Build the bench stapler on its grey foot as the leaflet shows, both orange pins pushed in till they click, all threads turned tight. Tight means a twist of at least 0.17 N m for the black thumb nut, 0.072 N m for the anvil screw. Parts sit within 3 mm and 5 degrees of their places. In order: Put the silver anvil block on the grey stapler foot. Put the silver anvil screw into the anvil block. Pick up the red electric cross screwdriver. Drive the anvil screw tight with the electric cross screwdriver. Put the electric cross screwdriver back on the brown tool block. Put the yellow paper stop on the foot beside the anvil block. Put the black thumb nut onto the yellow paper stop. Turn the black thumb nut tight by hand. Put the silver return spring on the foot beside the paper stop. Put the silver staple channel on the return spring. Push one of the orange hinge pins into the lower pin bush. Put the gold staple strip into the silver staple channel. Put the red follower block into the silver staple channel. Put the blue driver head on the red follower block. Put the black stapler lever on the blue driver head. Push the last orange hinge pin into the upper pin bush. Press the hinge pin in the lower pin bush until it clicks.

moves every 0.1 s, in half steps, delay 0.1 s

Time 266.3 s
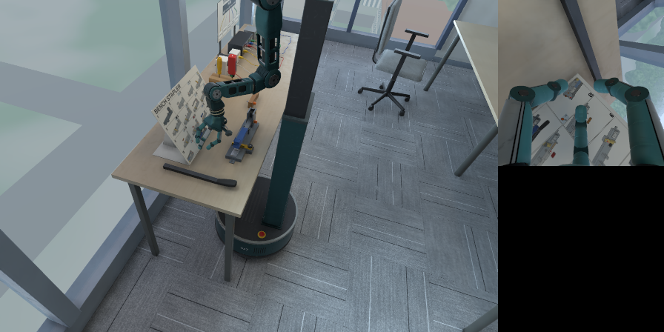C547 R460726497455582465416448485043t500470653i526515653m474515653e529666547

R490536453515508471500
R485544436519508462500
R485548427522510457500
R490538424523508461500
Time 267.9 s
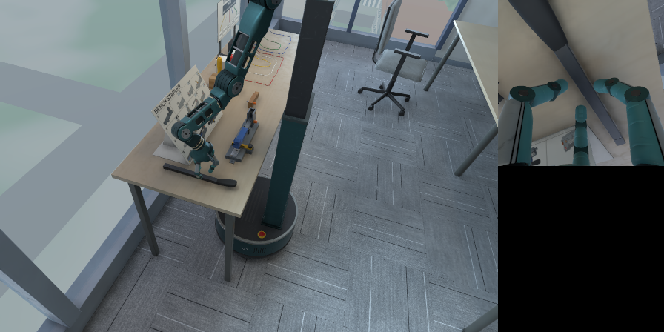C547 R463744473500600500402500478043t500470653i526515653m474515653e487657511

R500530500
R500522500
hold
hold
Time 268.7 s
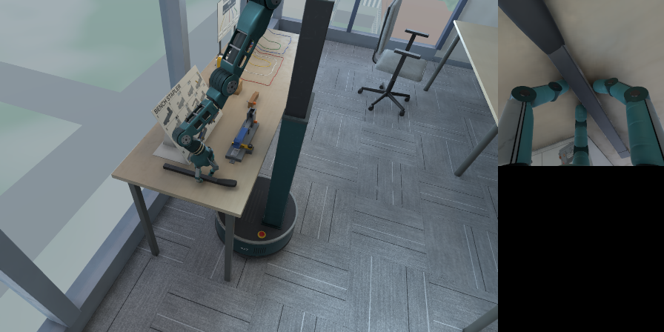C547 R462750473500600500402500478038t500473653i524514653m477514653e483653507

Rt500506500i495497500m505497500
Rt500506500i498499500m505497500
Rt500500499i500500499m505497500
Rt500499499i500500499m506497499
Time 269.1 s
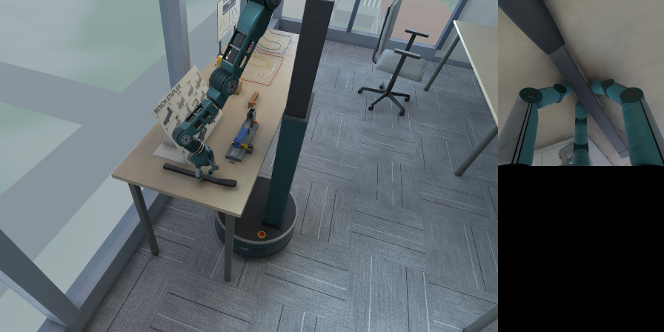C547 R462750473500600500402500478029t500479653i522513653m481511653e483653507

Rm506496499
Rm506496499
Rm506496499
Rm506496499
Ri499499500m507496499
Rm507496499
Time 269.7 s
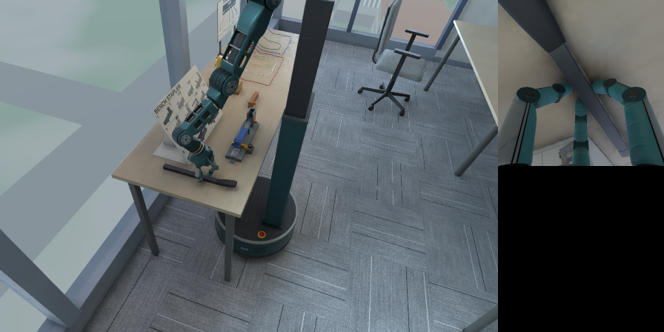C547 R462750473500600500402500478028t500477652i524514653m486508654e483653507

Rt500504499i493496498m507496496
Rt500510496i485491493m514492491
Rt500516493i477487488m521488485
Rt500514493i476486487m522488485
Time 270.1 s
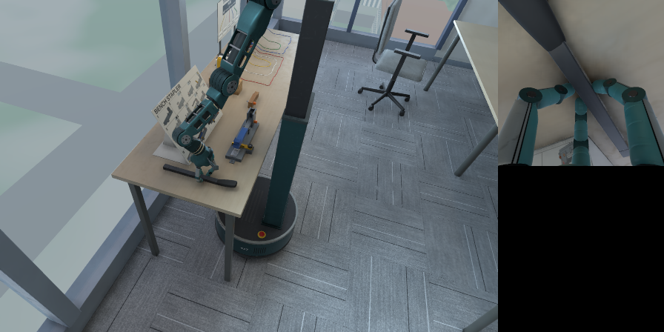C547 R462750473500600500402500478021t500483650i523513653m489506653e483653507

Rt500509496
R500496500
R500488500t500505497
R500482500
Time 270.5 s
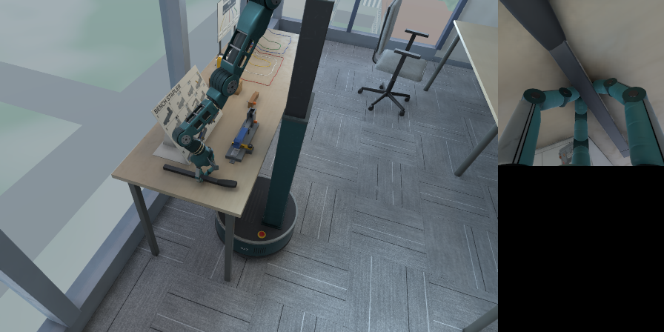C547 R462750473500600500402500478016t500489648i524514653m491505651e483653507

R500482500
R500484500
hold
hold
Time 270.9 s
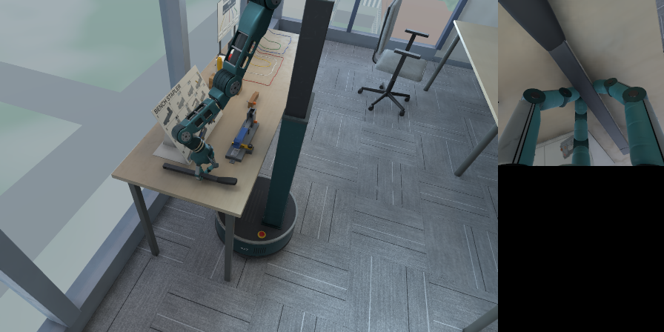C547 R463746473500600500402500478016t500489647i524514653m491505651e486655510

hold
R496496499501500502500
R485482498497500505500
R470470496490502509500
R447466495483504515500
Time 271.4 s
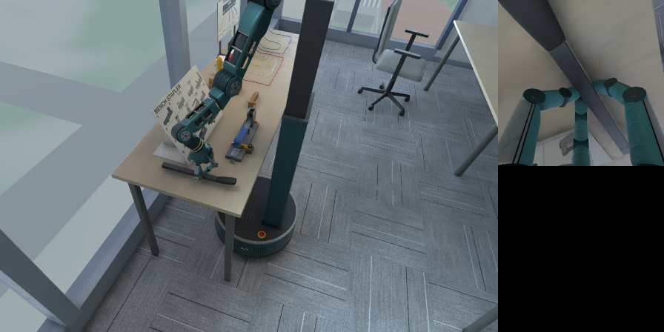C547 R461745473498600499402498478016t500489647i524514653m491505651e486656511

R428468494478506520500
R417470493481508522500
R415468491482508519500
R414466489487508520500
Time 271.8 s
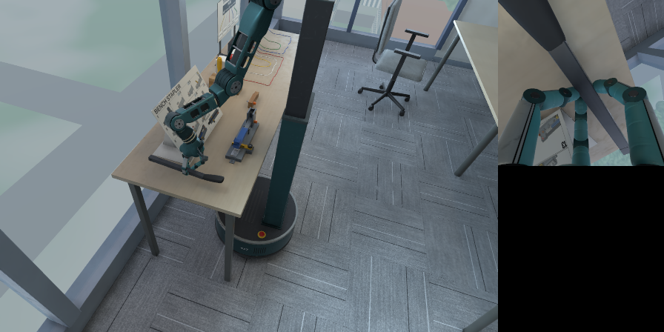C547 R446738471485598486403483484016t500489647i524514653m491505651e486658516

R416468493489508521500
R416468503486510526500
R424470516483510529500
R440478524480508528500
